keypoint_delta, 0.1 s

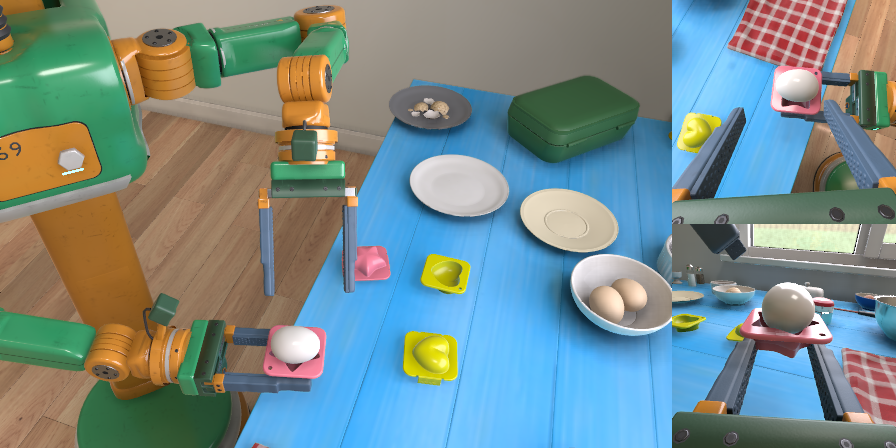R -37 571 374, 100 -1 -6, -6 1 -100, 46. L -29 489 425, 2 78 -62, -99 -6 -10, 79. Camera 656, 0 68 73, 100 0 0

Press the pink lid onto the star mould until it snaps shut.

R500500500500500490501500509 L506499516511511508506517533
